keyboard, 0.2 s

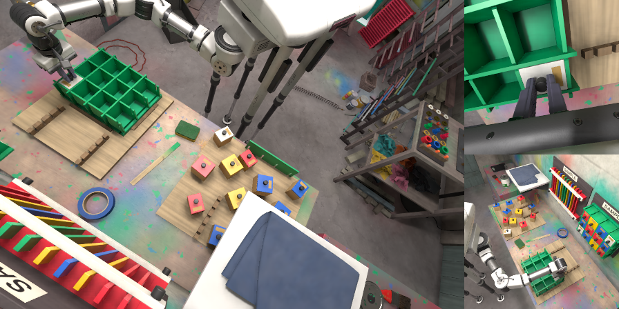R -450 749 556, 1 100 -1, -51 0 -86, 16. Base. Camera 1753, 21 91 36, 97 -22 0

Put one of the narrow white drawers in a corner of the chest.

> r1 z14
